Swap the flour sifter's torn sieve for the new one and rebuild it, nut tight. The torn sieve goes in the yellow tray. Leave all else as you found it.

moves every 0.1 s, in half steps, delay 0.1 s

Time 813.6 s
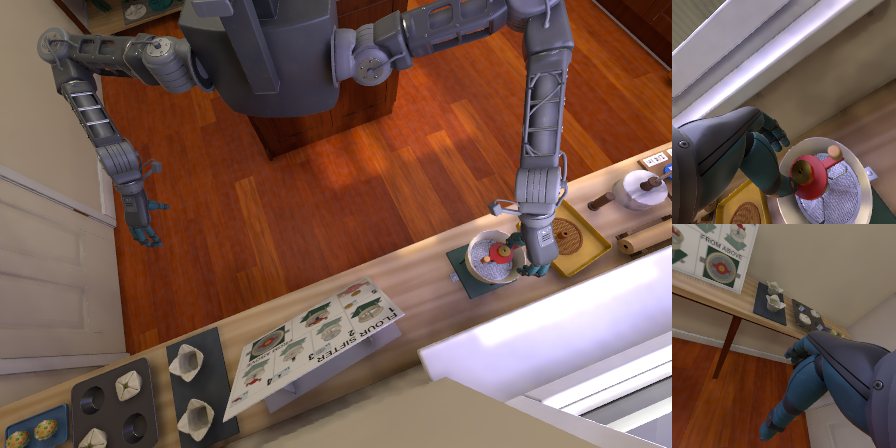C569 R350700331500600501496501400096t515488623i521606624m504606625r487607622e305636432 L595691297500600500460500591046t511486624i524425626m506425626r490460566e583604401

L513500513t503498500
L496500547t504500501
L462498550
L438500534
L449500514t501501500e490478504
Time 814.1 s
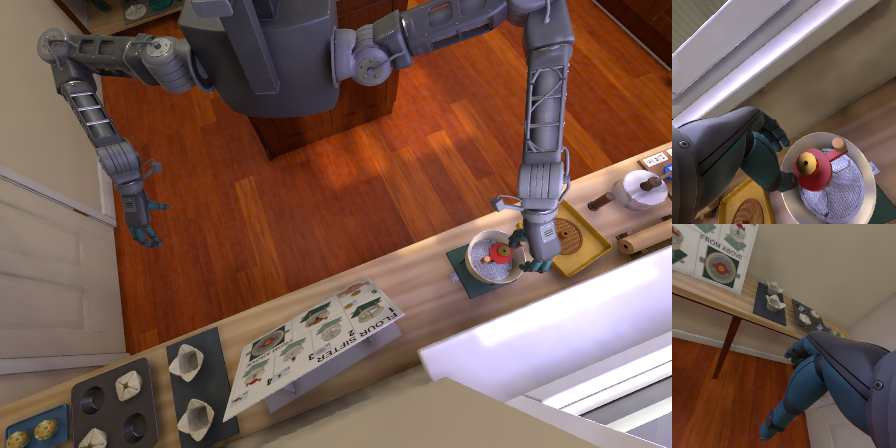C569 R350700331500600501496501400096t515488623i521606624m504606625r487607622e305636432 L594690301500600500460500591041t514481624i524425626m506425626r490460566e582601404

hold
hold
hold
hold
L506500486
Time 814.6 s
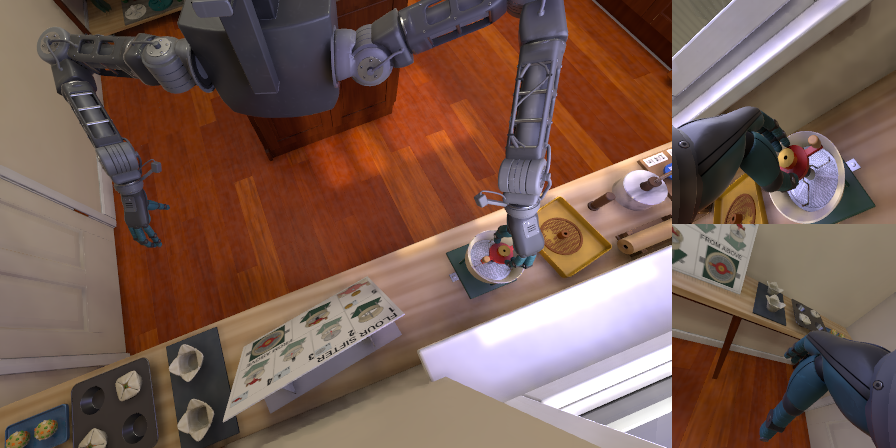C569 R350700331499600501496501400096t515488623i521606624m504606625r487607622e305635432 L588690303500600500460500591042t515482624i524425626m506425626r490460566e581598404

L514500475
L523500477
L527500487t500498500
L528498483
L524498470t500492500
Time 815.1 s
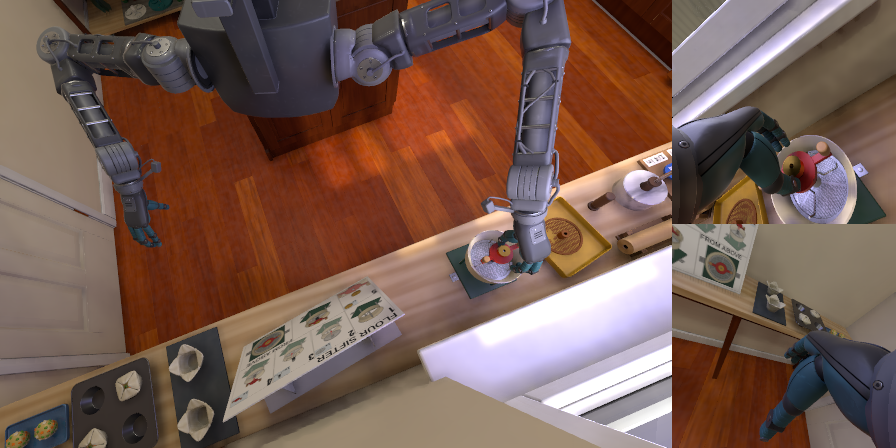C569 R350700331499600501496501400096t515488623i521606624m504606625r487607622e305635432 L591691299500600501460499591048t515488625i524425626m506425626r490460566e582601402

L508498458t501490499
L487498453t503489499
L463498469t506491499e504518482
L449502494t507496500
L460502523t503501501
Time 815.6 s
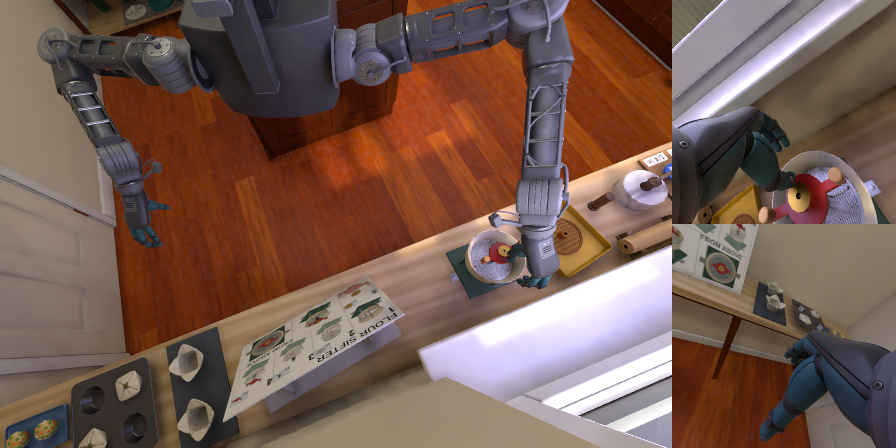C569 R350700331499600501496501400096t515488623i521606624m504606625r487607622e305635432 L591690291500600500460499592038t514477624i524425626m506425626r490460566e585609398

L483500542t500504501
L507498541t498505501
L523500534t496507501
L517502531t493506500
L504500533t491503500
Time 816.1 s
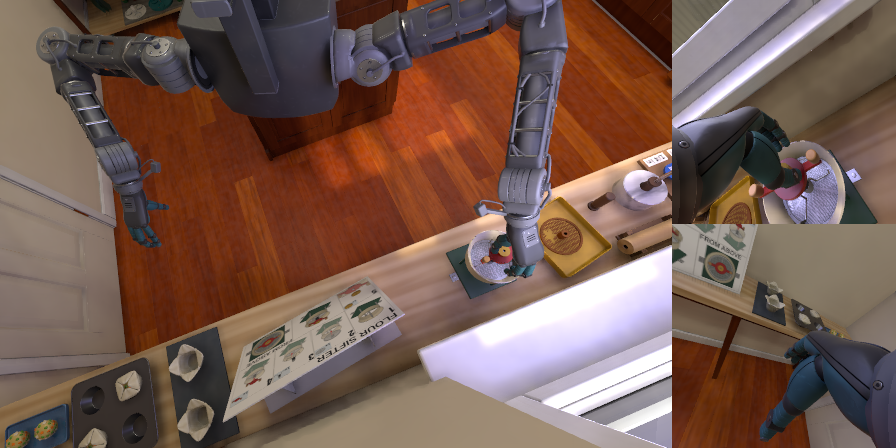C569 R350700331499600501496501400096t515488623i521606624m504606625r487607622e305635432 L587691298499600500460500591041t521481625i524425626m506425626r490460566e582602402

L496498521t495500499
Lt500499500
Lt502498500
hold
hold
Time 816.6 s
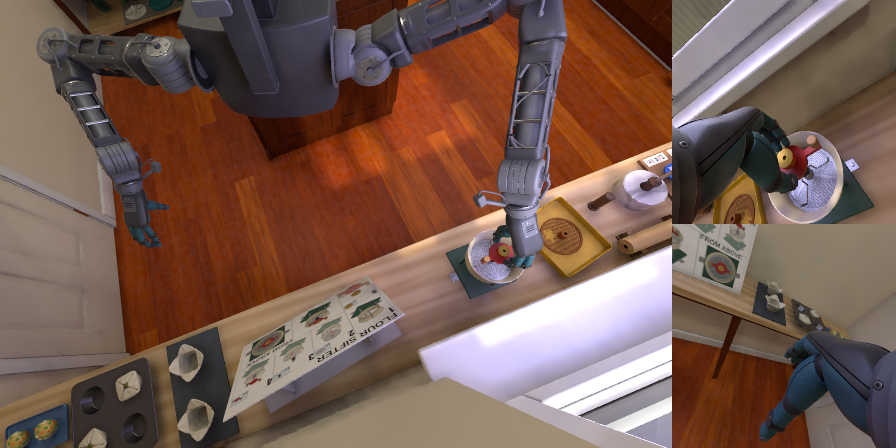C569 R350700331499600501496501400096t515488623i521606624m504606625r487607622e305635432 L587691303500600500460500591043t514483625i524425626m506425626r490460566e581598404

hold
L500502500500462500500t500499500m500501500e508520497
L500502500500424500500t500494499i500503499m500503499
L500498497499404499500t500498500i500501500m500501500
L500498497500400497500t500494499i500504500m500503499r500500499e521572450
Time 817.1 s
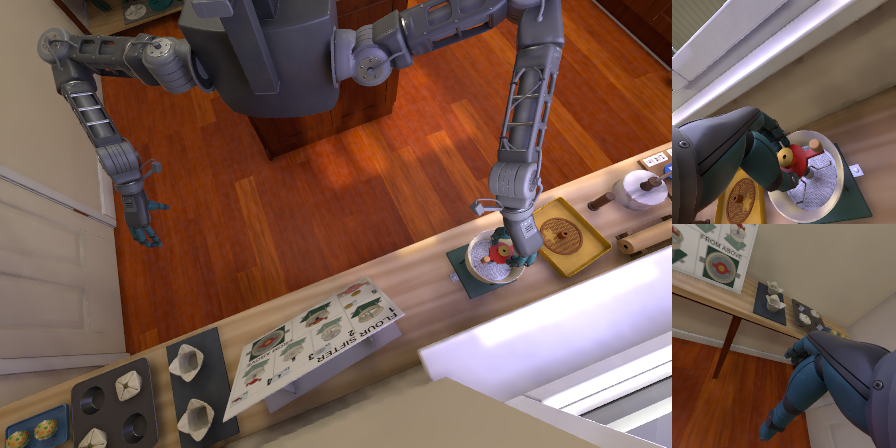C569 R350700331499600501496501400096t515488623i521606624m504606625r487607622e305636432 L588691303499600500438499578040t515481625i524425625m506426625r490460566e583602403

L500498497501410499500t500498500i500501500m500501500r500499500
R500500500 L501500501501426499500t501492498i500504499m500504499r500500499e514576458
L504500504501438499500t500502500i500499500m500500501r500500501e499524456
L504500504501444499500i500499501e479462442
L501500499501454499500t499505501
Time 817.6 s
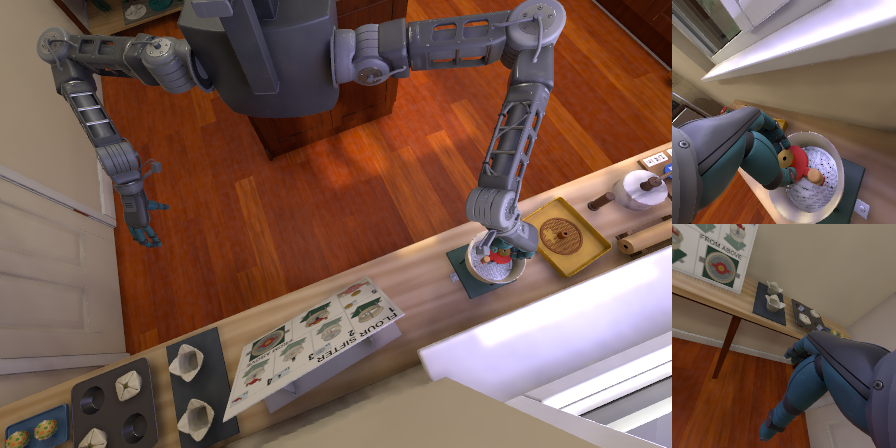C569 R350700331499600501496501400096t515488623i521606624m504606625r487607622e305635432 L588691303500600500401500511033t515476624i524428625m506428625r490460565e585614389

L500500497500468500500t500502501
L500502500500482500500
L500500503500492500500
hold
hold
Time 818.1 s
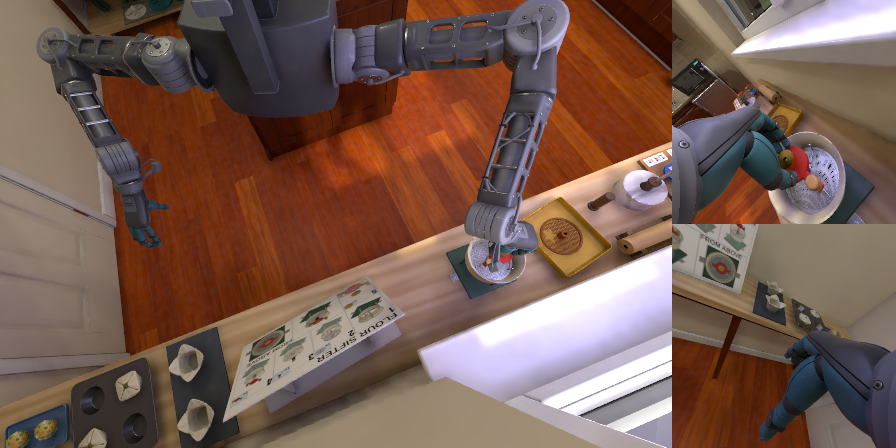C569 R350700331499600501496501400096t515488623i521606624m504606625r487607622e305635432 L588691303500600500400500490036t515479625i524427626m506428626r490460566e582611383

Lt500498500i500503500m500502500
L497502500t500494500i500507500m500506500
hold
Lt500494500i500507500m500506500
L499500501t500499500i500507500m500506500
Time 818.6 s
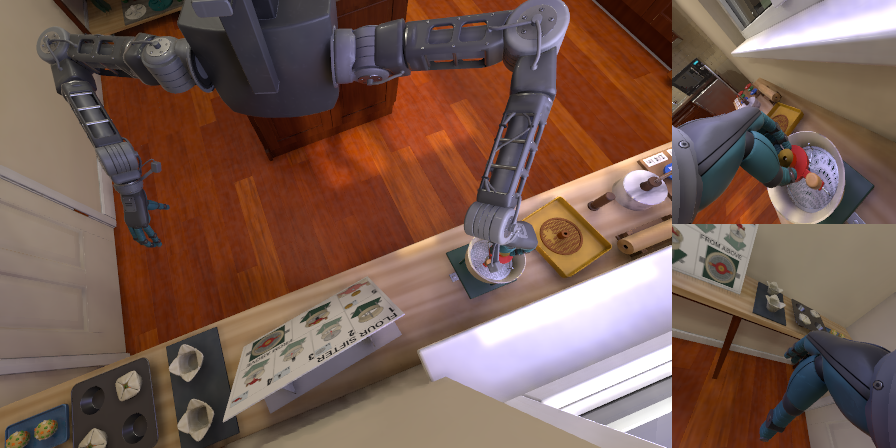C569 R350700331499600501496501400096t515488623i521606624m504606625r487607622e305635432 L587691303500600500400500490026t515474625i524434626m506433626r490460566e582611383

Li500502499m500506499
Lm500506499
Lt501483496i498510497m500506497r500500499
Lt502470489i497517495m499512494r500500497
Lt504461483i497522492m499517491
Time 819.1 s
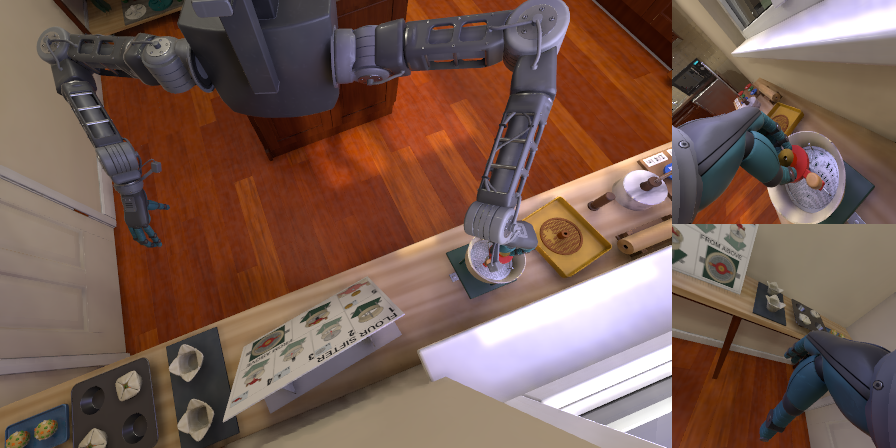C569 R350700331499600501496501400096t515488623i521606624m504606625r487607622e305635432 L587691303500600500400500490021t515472625i524436626m507438625r490460565e582611384

Lt503469488i497519494m499513494r500500497
Lt503472490i497517494r500500497
hold
L500500500500512500500r500500497
L501500501500532500500
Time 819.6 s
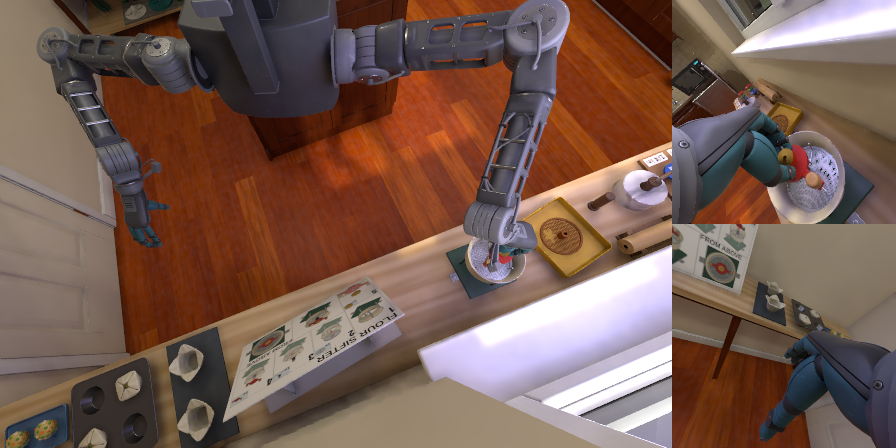C569 R350700331499600501496501400096t515488623i521606624m504606625r487607622e305635432 L587691303500600500400500491020t515472625i524436626m506438625r490460561e582611383

L501500501500548500500r500499497
L500500500500554500500
L499500499500554500500t502468487i497519493m500513494r500499498
L499500499500554500500t503465484i497521492m499515492r500499498
L499500499500554503500t504462482i496523491m499517491
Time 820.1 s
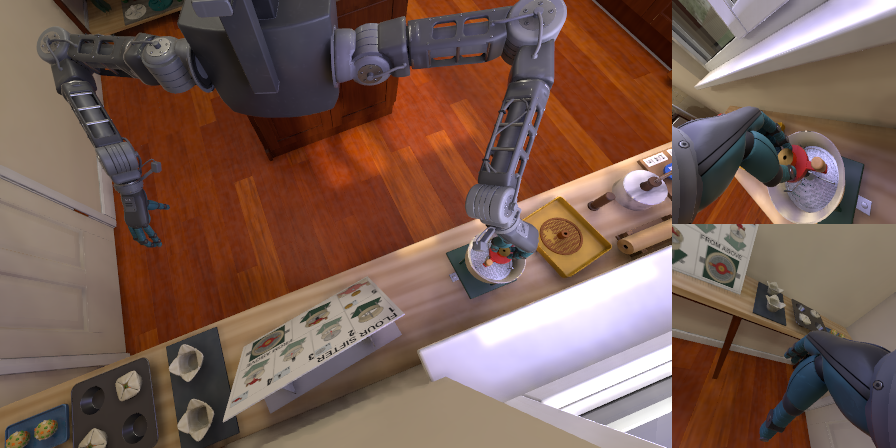C569 R350700331500600501496501400096t515488623i521606624m504606625r487607622e305635432 L588691303500600500406500533020t515472624i524436626m506438625r490459557e587617395

L500500500500554503500t504465484i496521492m499516492r500499499
L500500500499552501500t502473490i497517494m500512495r499499499
L500500500500552500500
L500498500500554500500
L500500500500554500500
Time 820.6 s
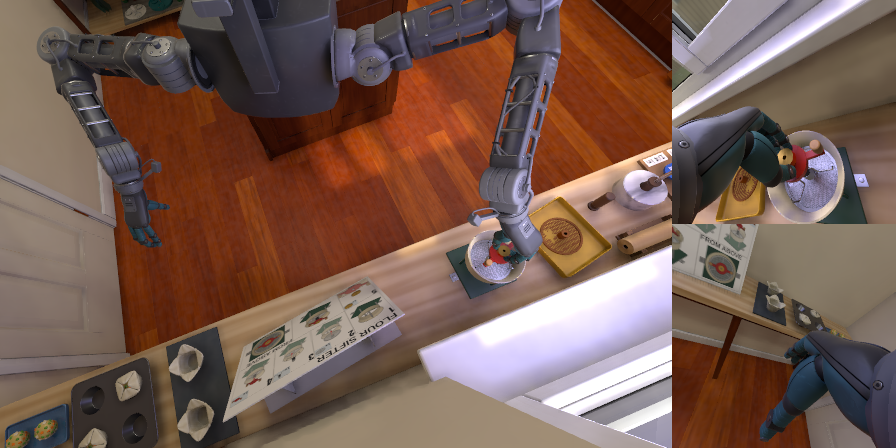C569 R350700331500600501496501400096t515488623i521606624m504606625r487607622e305635432 L588691303500600500432500573019t516472624i524436626m505438625r489457555e584605402

L500500500499552501500
L500500500500552503500t502469487i497519493m501514493
L500500500501554501500t502471489i497518494m501513494
L500500500500554500500
L500500500499554499500
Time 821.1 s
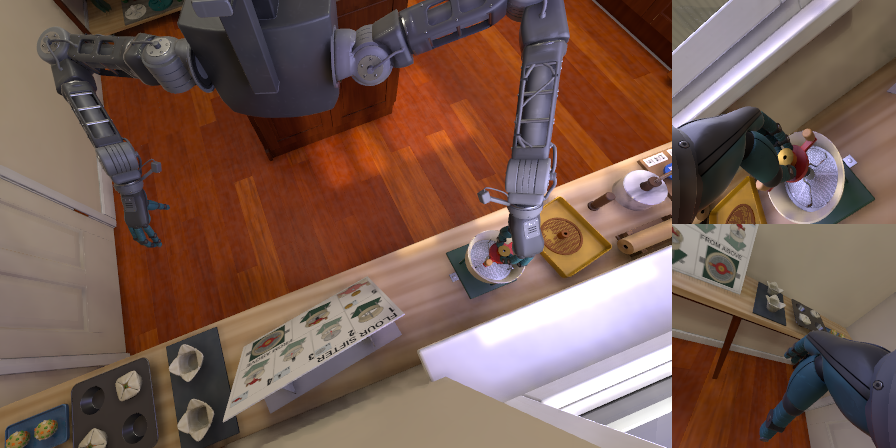C569 R350700331500600501496501400096t515488623i521606624m504606625r487607622e305635432 L588691303500600501474499597019t516472624i525437626m507438625r489457555e582601406

L500500500500554500500i496518493
L499500499500554500500t500467486i496521492m499514493
L497500500500554500500t499464484i495523491m499515493
L497500500500556500500t499462482m499515492
L496500499500556500500t498462483
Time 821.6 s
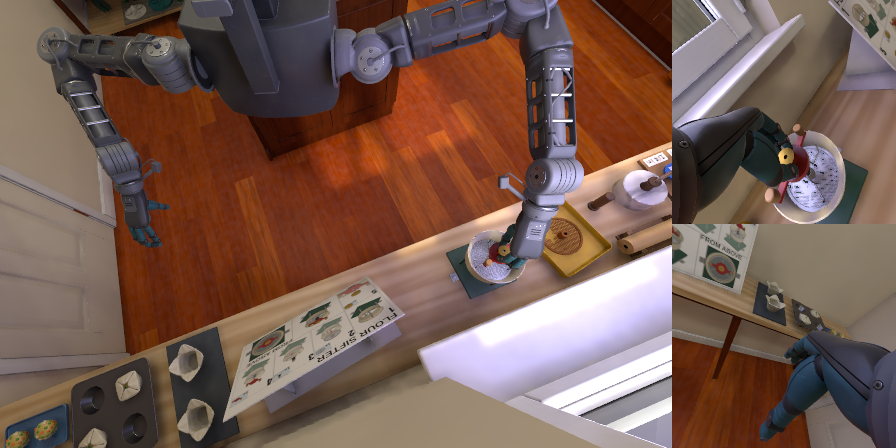C569 R350700331500600501496501400096t515488623i521606624m504606625r487607622e305635432 L588691302500600500525500597019t520471624i523436626m506440624r489457555e587616410

L496498499500548500500i498524490m499514493
L497498500500536500500t495462482
L497498500500524500500
L499500499500494500500t493462482i494522491
hold
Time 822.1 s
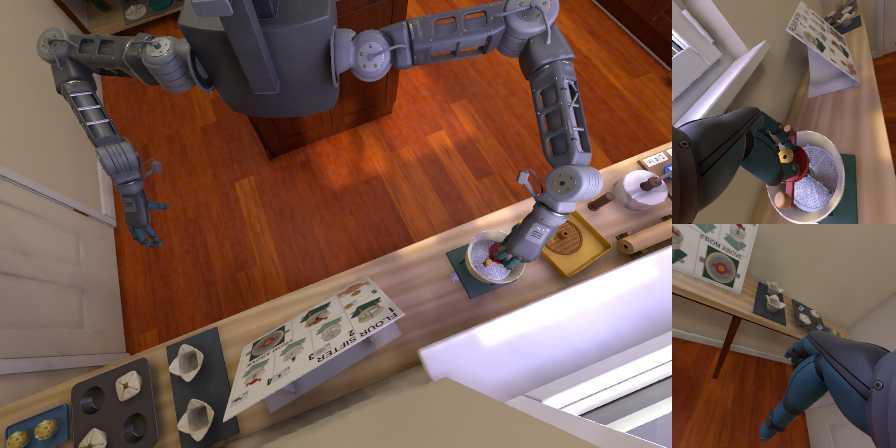C569 R350700331499600501496501400096t515488623i521606624m504606625r487607622e305635432 L588691302499600500547500588016t521471624i527438626m504440624r489457555e588621408

hold
Lt493463483m502515493
hold
L500500497499502499500
L500500497499512499500
L500500497500522500500t492463482
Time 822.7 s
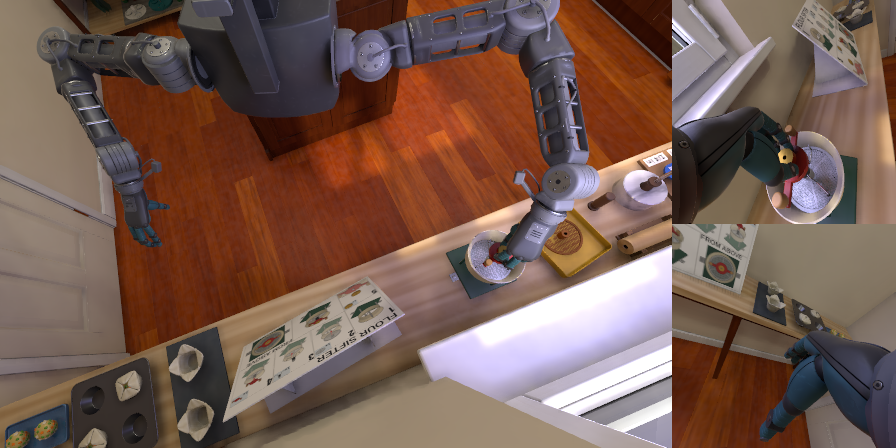C569 R350700331499600501496501400096t515488623i521606624m504606625r487607622e305635432 L588691302499600500545501589018t520471624i526437626m505439625r489457555e588621408

L500500497500528500500
L500500497500526500500
hold
L496500504501506499500t512474490i494528489m500514494
Lt515485494i496520492m499514493
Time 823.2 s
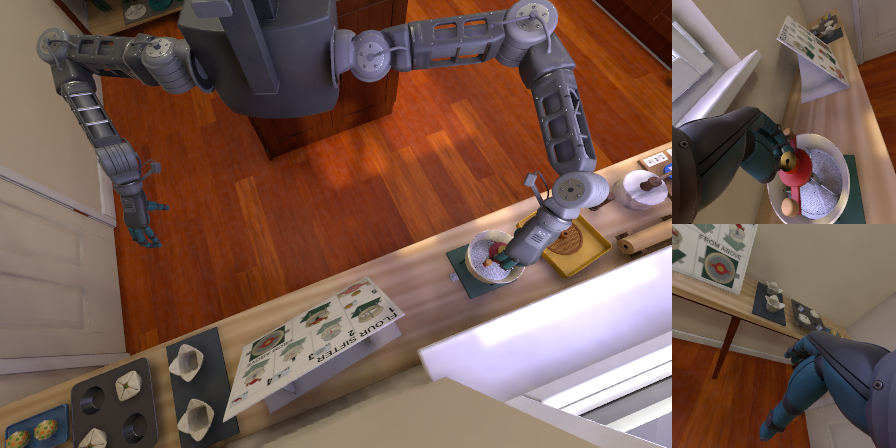C569 R350700330499600500496500400096t515488623i521606624m504606625r487607622e305635432 L587691301498600499560502580000t503448614i523444624m506444623r489457555e589625405

hold
Lt514488495i497516493r500500501
L510498513503498497500t511501501i497506497m498506496r501501503
L510496513t508521507i500491500m499492500r501503507
Lt508532509i502482501m500483501r500501506
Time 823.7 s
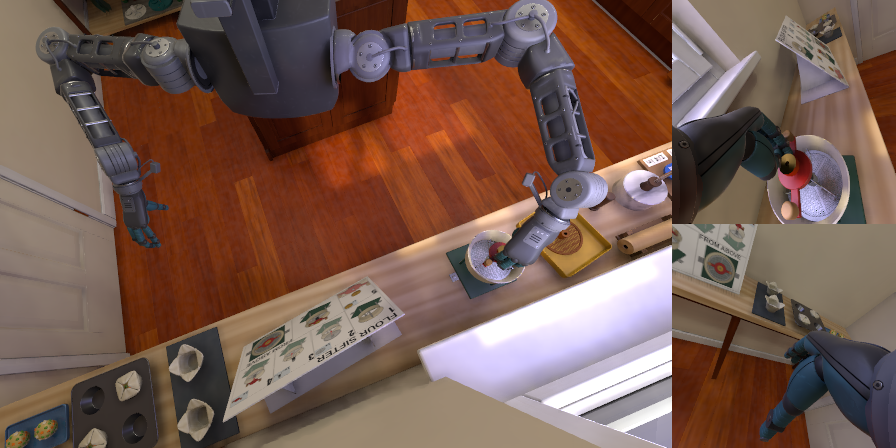C569 R350700330499600500496500400096t515488623i521606624m504606625r487607622e305635432 L586691300499600499560501580000t504447615i523444625m507442624r490458557e589625405

L510494513t509537509i501480500m500485501r500501506
L503498514503500497500t513539508i500487501r500500505
L497500511t514530503i500496500
L500484503t505506500
L504476499500488500500t498494500
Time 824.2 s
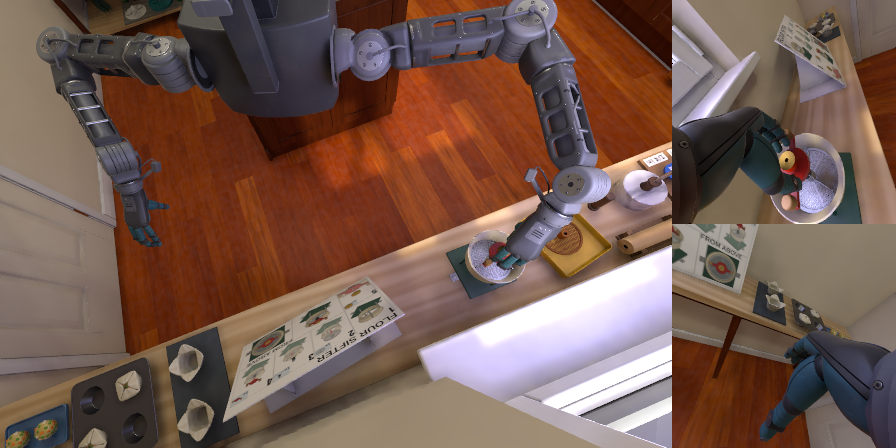C569 R350700331499600501496501400096t515488623i521606624m504606625r487607622e305635432 L587689303500600500560500580051t519491625i524425625m507426625r490459566e589624406

L504486499500460500500t496490500
L501498501501432499500t497493500
L500502503500426500500
L499498501499432499500
L500498500499438499500
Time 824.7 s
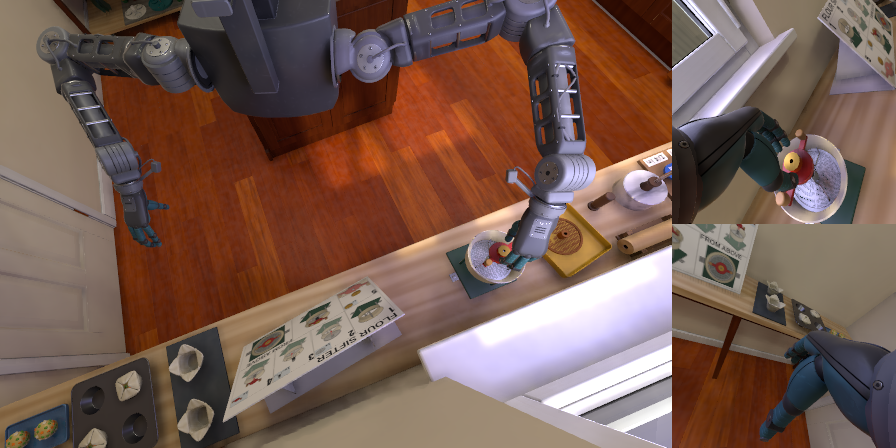C569 R350700331499600501496501400096t515488623i521606624m504606625r487607622e305635432 L588686302501600500519500598041t515481624i524425625m507426625r490459566e587615411

L500498500499440501500e475426483
L499500501499442501500
L497500500500444500500e482456479
L496500499499444501500e503506494
L499500499499448501500e516534504
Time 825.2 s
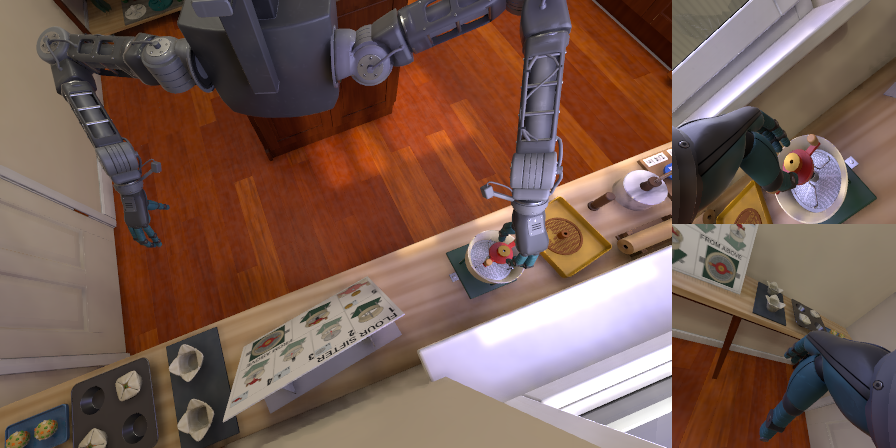C569 R350700331499600501496501400096t515488623i521606624m504606625r487607622e305635432 L588686302501600500468500595040t515481624i524425625m507426625r490459566e581598407

L501498499500468500500
hold
hold
hold
hold
L500510503
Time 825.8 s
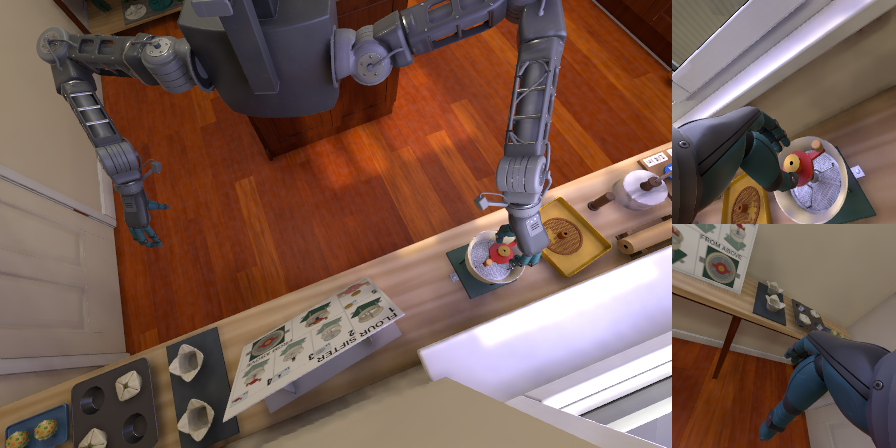C569 R350700331499600501496501400096t515488623i521606624m504606625r487607622e305635432 L588686302501600500450500587040t515481624i524425625m507426625r490459566e583603407

L499520504
L499524504
L499520501
L500512500
hold
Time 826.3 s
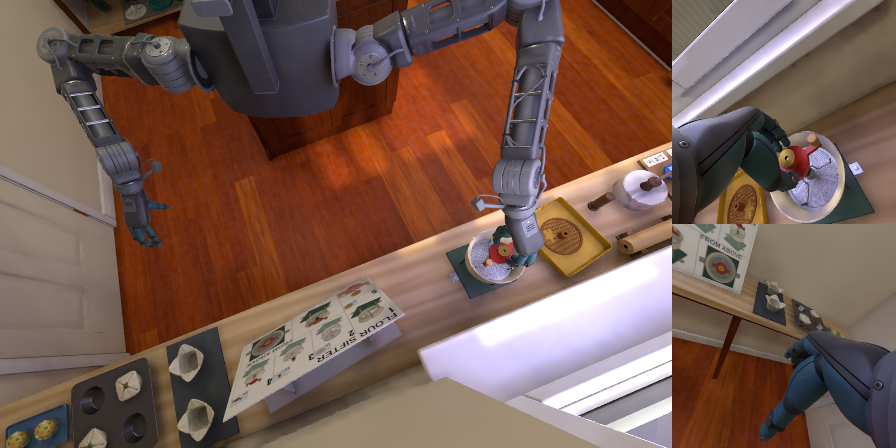C569 R350700331499600501496501400096t515488623i521606624m504606625r487607622e305635432 L588690303501600500450500587040t515481624i524425625m507426625r490459566e584604407

hold
L499502499t500496500i500505500m500505500
L497502500
L497502500t500496500i500505500m500505500
Lt500496500i500505500m500505500
Lt500496500i500505500m500505500
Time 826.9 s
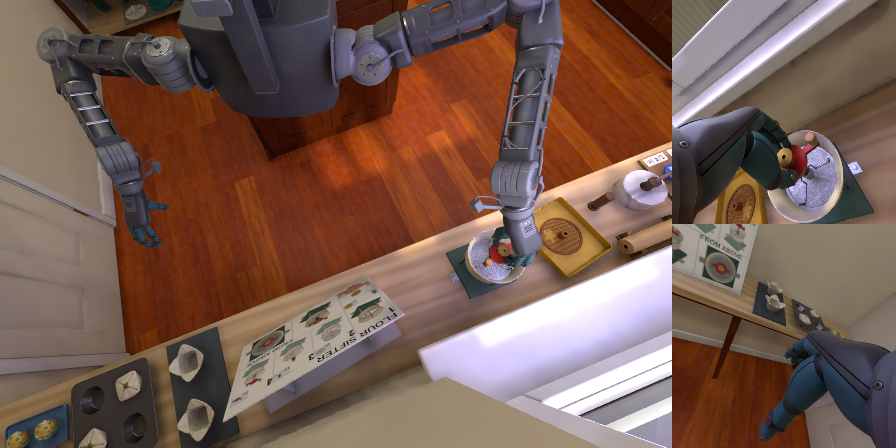C569 R350700331499600501496501400096t515488623i521606624m504606625r487607622e305635432 L587691303501600500450500587032t515477624i524430625m507431625r490459566e584605407

Lt500496500i500505500m500505500
Lt500496500i499506500m499500500
Lt500496500i499500500
Lt500494499i499504499m500505499
Lt502481494i498511496m500512496r500500497
Lt503473490i498517495m500516494
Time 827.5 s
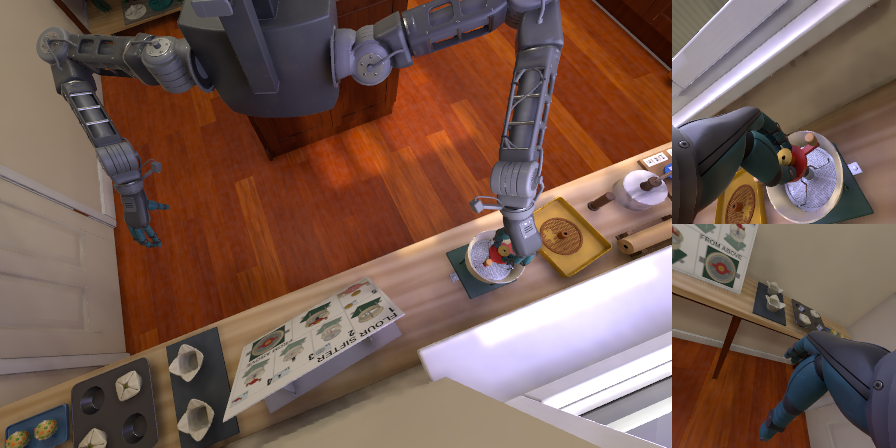C569 R350700331499600501496501400096t515488623i521606624m504606625r487607622e305635432 L587691303501600500450500587024t515472625i524434626m506433626r490459566e584605406

Lt503473489i498517494m499515493r500500497
L499500501500502500500t503472489m499515493r500500497
L500500500500512500500m499516493
L500500500500524500500t504470488i497517494m499517493r500500497
L500500500500530500500t504468485i496518493m499517492r500500497
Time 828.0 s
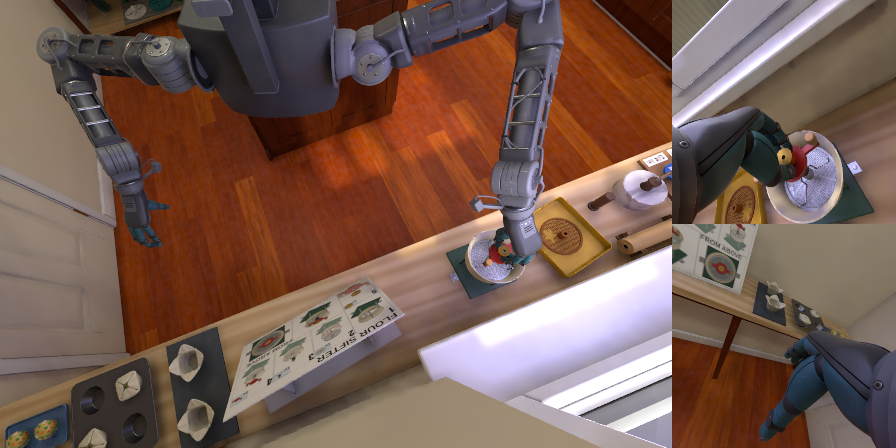C569 R350700331499600501496501400096t515488623i521606624m504606625r487607622e305635432 L588691303501600500455500590020t516470624i525436625m506436625r490459561e584604407

L499500501500530500500t503467485
L499500501500530500500t502466485i497519493r500499497
L500500500499528501500t501466484i497521492m500517492
L500500500499518501500t499466484
L497500500500508500500i497521492r500499499
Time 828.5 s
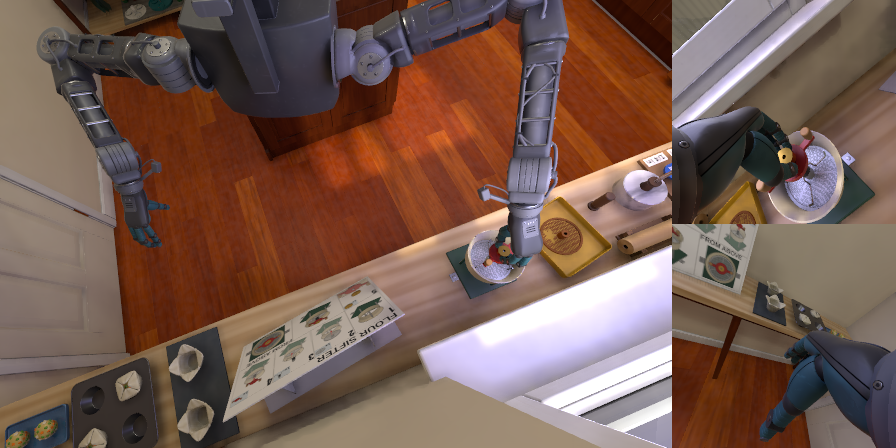C569 R350700331499600501496501400096t515488623i521606624m504606625r487607622e305635432 L588691303501600500478500598018t520470624i524435625m505437625r490458557e583603408

hold
Lt496466485r500499499
L497500500500502500500
L499500499500510500500
L499500499500520500500t495466484
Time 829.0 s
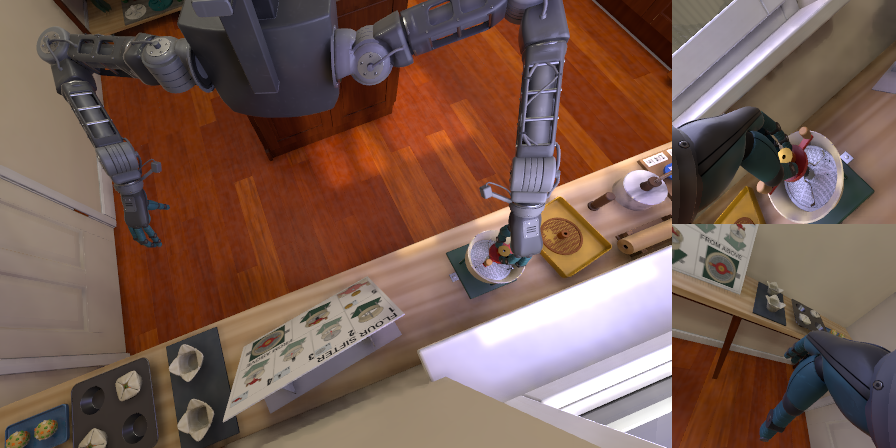C569 R350700331499600501496501400096t515488623i521606624m504606625r487607622e305635432 L588691303501600500482500598018t520470624i524435625m504438625r490457556e583604408

L499498499500524500500
L499498499500524500500
L499498499500516500500t493467484
hold
hold
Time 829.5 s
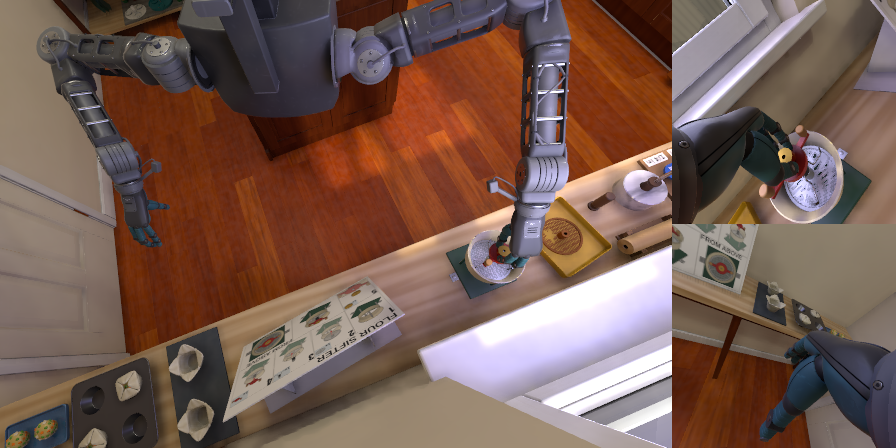C569 R350700331499600501496501400096t515488623i521606624m504606625r487607622e305635432 L588691303501600500498500600017t521469623i525436625m503438625r490457556e585608410

L499498499500492500500t496475490i497515495m502513494
L499496499500484500500t497491498i499505499m501504499
L499494499500480500500t500501500i500499500m500499500
L499492499500480500500t500503500i500497500m499497500
L500488500500484500500t500504499i500495499m499495499
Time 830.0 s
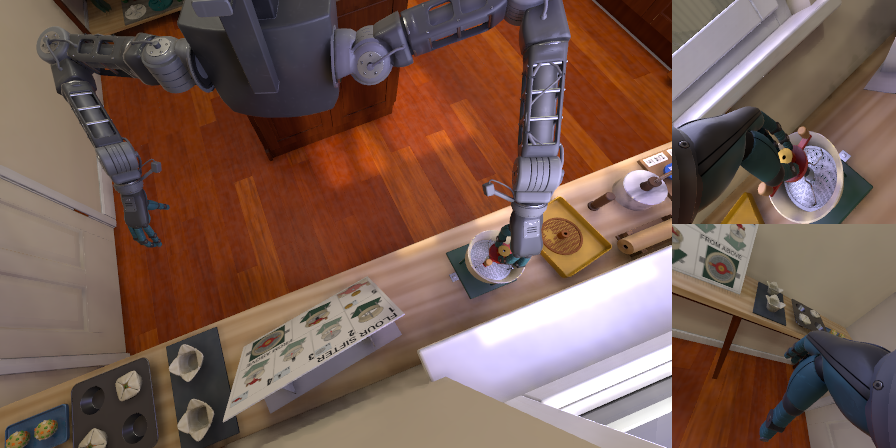C569 R350700331499600501496501400096t515488623i521606624m504606625r487607622e305635432 L587691303501600500484500599022t521472624i526434626m503435625r490457556e583604408

L500482500500488500500t497517500i500483500m501483500r500502504
L501460501500492500500t495521500i499482500m502479500r500503506
L499438507t495515501i498487500m503485500r500503507
L489428531500496500500r500501506
L477434559500492500500m502500500e458434557
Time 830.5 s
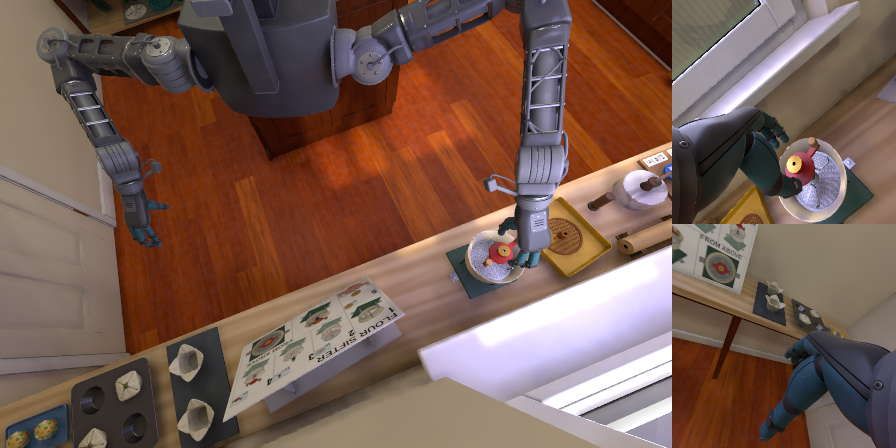C569 R350700331499600501496501400096t515488623i521606624m504606625r487607622e305635432 L587680304501600500478501597061t516491624i524416625m505415625r490460562e582599410

L468450586500488500500r500499503e444426574
L463466602501488501500e445448589
L460472605501488501500e456486609
L462474600500488500500e466518616
L469480582501492501500e473532600
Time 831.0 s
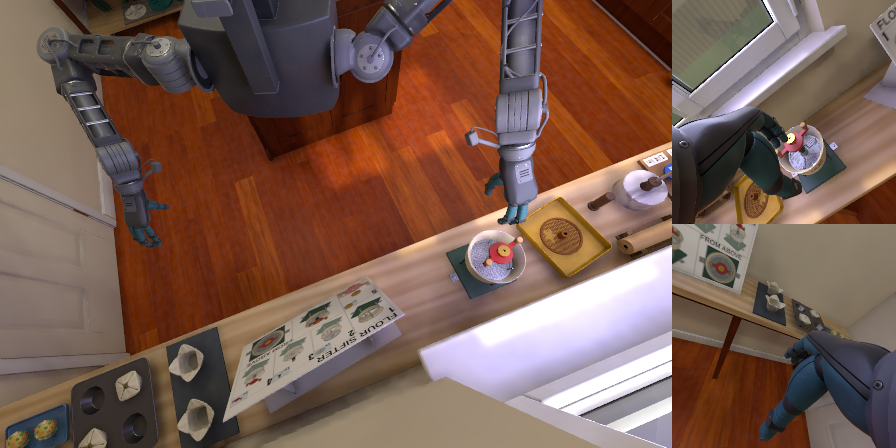C569 R350700331499600501496501400096t515488623i521606624m504606625r487607622e305635432 L578669327501600499468501595061t516491625i524415625m506416625r490460566e569586431

L479486558501496501500e482532572
L489494528e492522537
Le499508513
hold
hold
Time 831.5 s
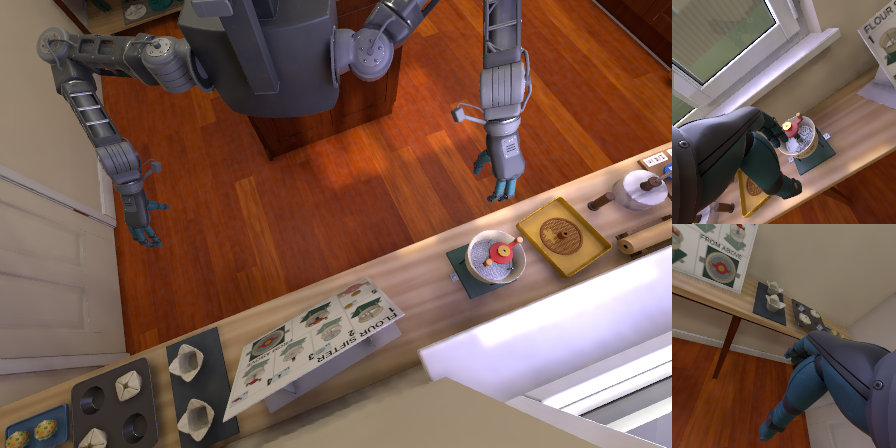C569 R350700331499600501496501400096t515488623i521606624m504606625r487607622e305635432 L574667338501600499465501594061t516491625i524415625m506416625r490460566e564592448

L500500500
hold
hold
hold
hold
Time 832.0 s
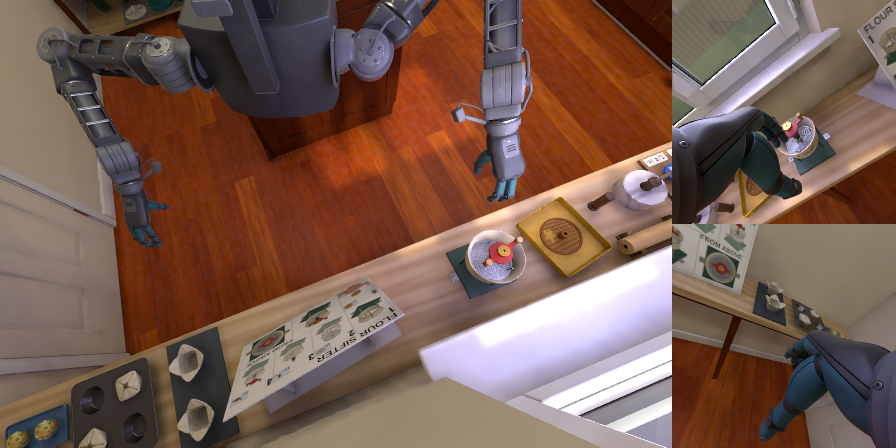C569 R350700331499600501496501400096t515488623i521606624m504606625r487607622e305635432 L574667338501600500465500594061t516491625i524415625m506416625r490460566e565592447

hold
hold
hold
hold
hold
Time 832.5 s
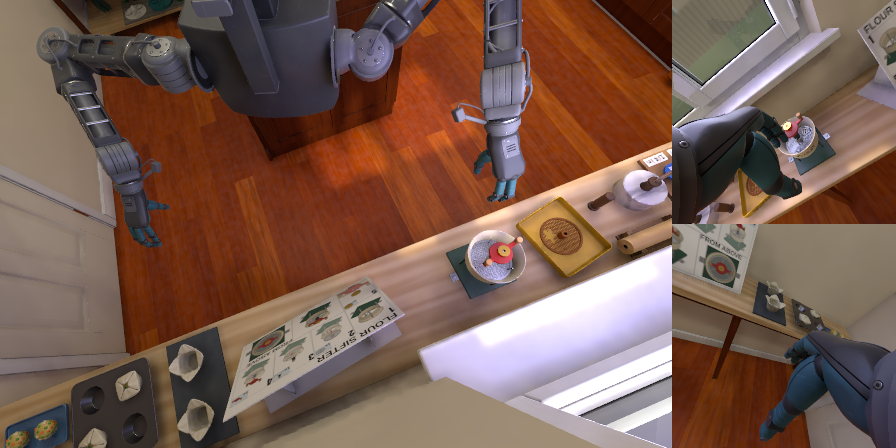C569 R350700331499600501496501400096t515488623i521606624m504606625r487607622e305635432 L574667338501600500465500594061t516491625i524415625m506416625r490460566e565592447

done
